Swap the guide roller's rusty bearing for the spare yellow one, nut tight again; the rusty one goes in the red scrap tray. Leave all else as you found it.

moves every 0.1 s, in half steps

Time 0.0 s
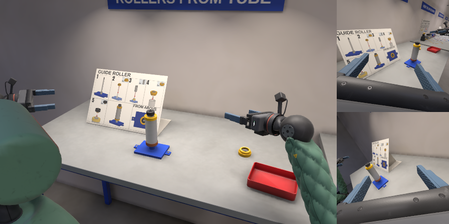C525 R564603455446515583584516552110e611686325 L382605498592507538536518409110e297715438

R498498499 L498498499
R498494499 L498496499
R500488497e498492506 L500488497e502492501
R500478497e499484504 L500478497e503482500
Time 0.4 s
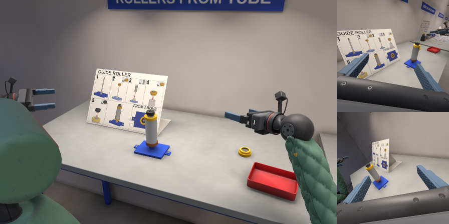C525 R564602455446515583584516552110e611686326 L382604498592507538536517409110e296714438

R498470496e499474504 L498470496e503474500
R497462497e499466507 L497462497e502466501
R498452499e501460508 L498454499e502458504
R498446499e502454510 L498446499e499450507
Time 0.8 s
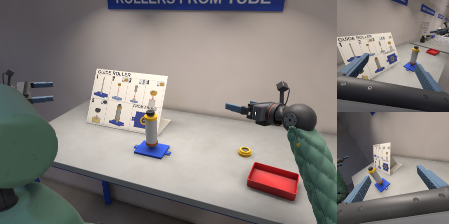C525 R564593455446515583584516552110e611678326 L382596498592507538536517409110e296706438

R500448497e501456508 L498448499e500452506
R500450497e499456507 L497450497e500454503
R498454499e499458507 L500454497e503458500
R497454497e498460506 L500456497e503460500
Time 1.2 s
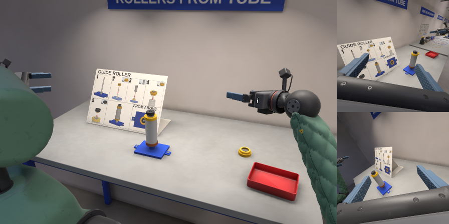C525 R564583455446515583584516552110e612668326 L382585498592507538536517409110e296696439

R497454497e498458506 L498456499e503458500
R500454497e499458504 L497454497e502458501
R500454497e499458507 L497452497e502458504
R500456497e499462507 L498456499e503460503
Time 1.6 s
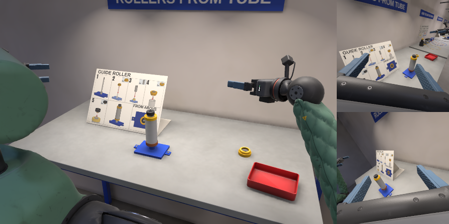C525 R564574455446515583584516552110e612659326 L382576498592507538536517409110e296687439

R498458499e498462506 L498458499e503462500
R498456499e499460507 L500458497e503460500
R497456497e499462507 L498458496e503460500
R498454496e499462507 L497456497e503460503
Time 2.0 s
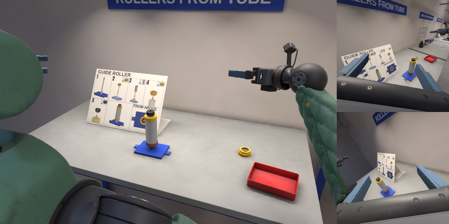C525 R564565455446515583584516552110e612650326 L382567498592507538536517409110e296678438

R498456496e499462507 L498456499e503460503
R500456497e499460507 L498456499e503458503
R498458499e499462507 L500458497e502460501
R498460499e499464507 L498460496e503462500
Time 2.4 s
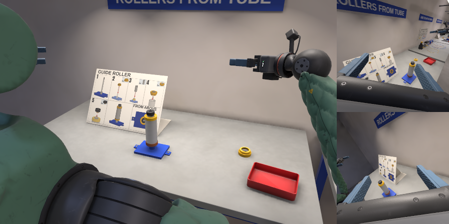C525 R564556455446515583584516552110e612641326 L382558498592507538536517409110e296669439

R498458499e499462507 L497458497e503462503
R498456496e499462507 L498456499e503460503
R498458496e498464506 L498460499e504462501
R500454497e498460509 L500456497e503458503
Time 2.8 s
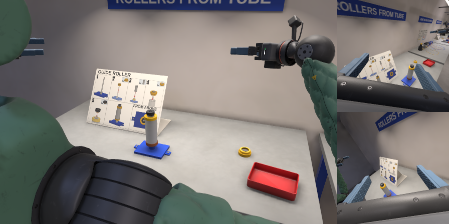C525 R564547455446515583584516552110e612632326 L382550498592507538536517409110e296661439

R498456499e498460509 L498456496e502460501
R497458497e498462506 L497458497e503462500
R498466496e495468503 L497466497e507468495
R500472497e495474503 L498474499e507474495
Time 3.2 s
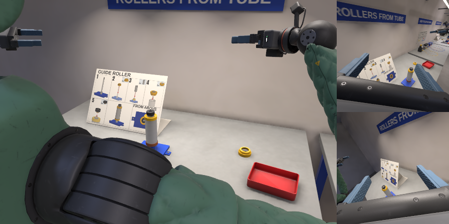C525 R564540455446515583584516552110e611624325 L382542498592507538536518409110e296652438

R498484499e498486506 L500484497e504486498
hold
hold
hold
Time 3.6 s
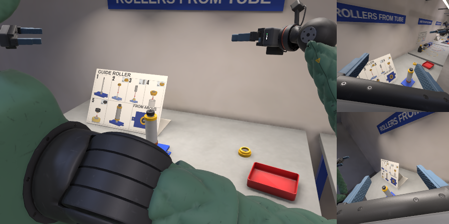C525 R564539455446515583584516552110e611622325 L382541498592507538536517409110e297651437

L497496497
hold
R498496496 B499499500
B493496498
B484490495
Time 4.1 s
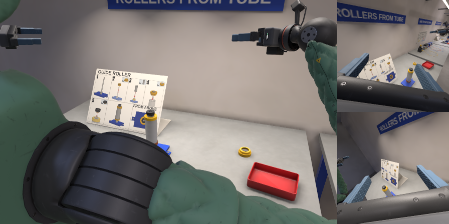C525 R565539454446516583584516552110e612622323 L383542498592507538536517408110e297651436

B474484492
B464478489
B457474487
B450470485
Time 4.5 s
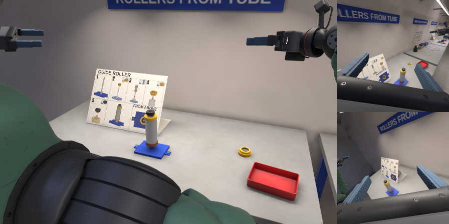C525 R572538432449515585586516549110e615622300 L391541481593507535533517407110e304650423

B446468484
B444467482
B444467482
B446467483
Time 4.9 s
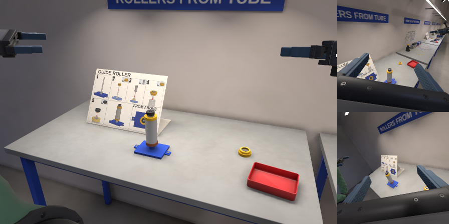C525 R582538397453515587588516545110e618622264 L405541455595507530529518406110e314651402

B450470485
B455473486
B462477488
B471483491
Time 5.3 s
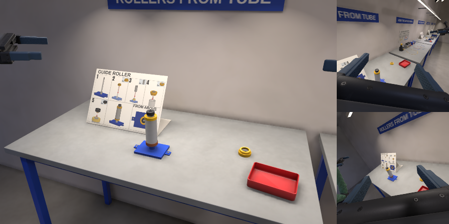C525 R590539368457515589590516541110e620622234 L414541434596507526525518405110e322651385

B482490495
B492495497
hold
hold
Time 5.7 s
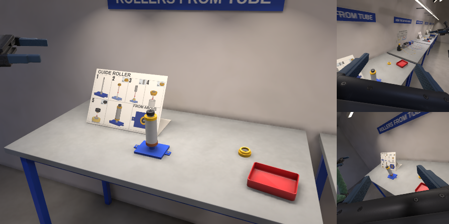C525 R591539362458515589590516540110e620622228 L416541429596507525524517404110e323651380

hold
hold
hold
hold
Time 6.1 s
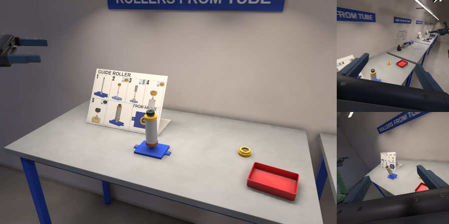C525 R591538361458515589590516540110e620622226 L416541429597507525524518404110e323650381

hold
hold
R476490504492502497460 L507500507497498505468
R454482508483504496460e523448524 L519504515492494512500
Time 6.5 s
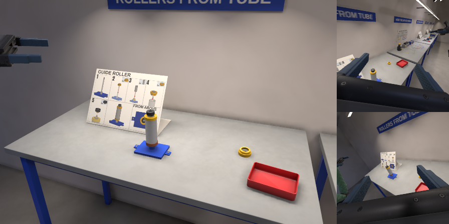C525 R589538363458518589591516539102e621620227 L417541430596509526524517404110e322649381

R440480519479506496460e523450553 L525510523489492517500
R431486529477508495472e519452577 L528518530487490520500
R428492542475508494500 L534530536486490522500
R423496553474506495500 L538542541485488524500
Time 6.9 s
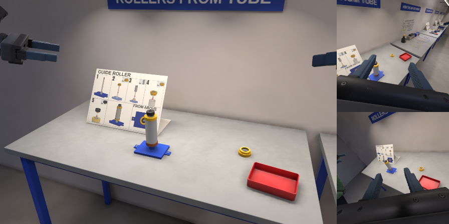C525 R576536369464534587593519531052e625608240 L424545436592525530528512405078e316638386

R422504559474506495500 L539554542484488525500
R419508567475506494500 L540566545483488527500e495456526
R420514569475506494500 L540576545483486527500e507468526
R423518572477506495500 L537582543483486527500e514476526
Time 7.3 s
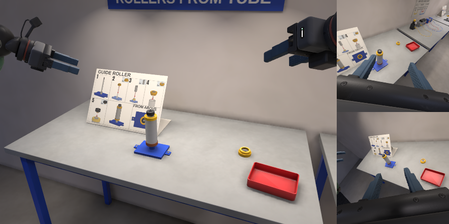C525 R559538384469551580595521523052e625598265 L433560447582546534535506407078e314629391

R426520574477508495500 L536586540483486527500e519480526
R429522573479506496500 L533586538483488527500e528488527
R431526574479506496500 L531590537484488528500e537496528
R433530574482506495500 L530590534484488528500
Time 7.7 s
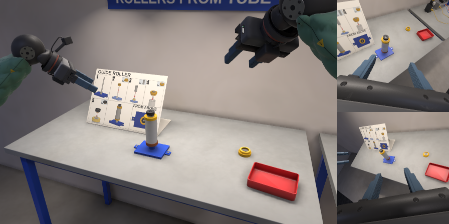C525 R543544401475565572597521515052e619592291 L440579456568565533543502410078e318625395

R434530576482506495500 L529590533482486529500
R437532576481506497500 L524584530482486529500
R436532578481506497500 L521578526482486529500
R439534577482506495500 L516568520485488526500
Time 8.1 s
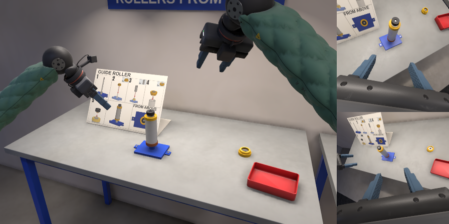C525 R529551418480575563598519508052e608587312 L446599463549582529551499414078e325624401

R439536577482504495500 L514560516488490523500
R440538578482506495500 L511548512492494512500e537520509
R442540575482506495500 L509532508498498503500e523522501
R442540575482506495500 L506516502
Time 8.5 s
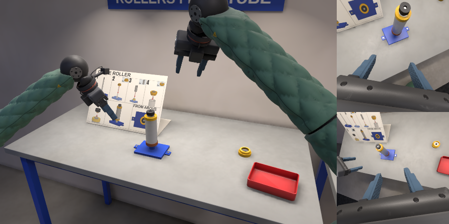C525 R516560436485584552599517502052e595583330 L448610467539588526555499417078e331626403

R443542577481506497500e421494578
R446544577481506497500e414496578 L500496496
R447546575482506495500
R448548573480506494500
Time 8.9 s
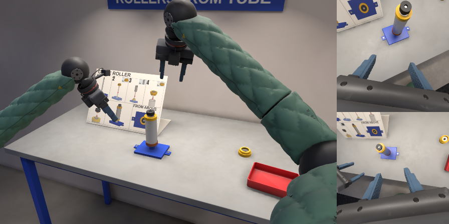C525 R504571454490592538599513495052e579580345 L448611467539588526555500417078e331626403

R449552572479506496500
R449554572479506496500
R453556570477508495500
R454560568474508495500
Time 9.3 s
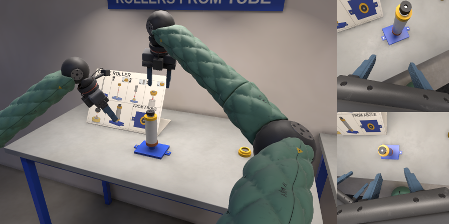C525 R493583470495597522599508488052e559576358 L448611467539588526555500417078e331626403

R457566563473508494500
R463572554471508493500
R471568541475508494500
R482560524
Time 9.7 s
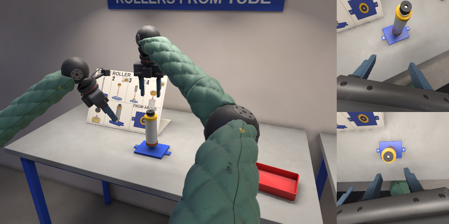C525 R484598482500600501598500481052e535573368 L448611467539588526555500417078e331626403

R494544510497512501500
R504522500502546501500e462522511
R502504497502578501500e465512511
R499498497500592500500
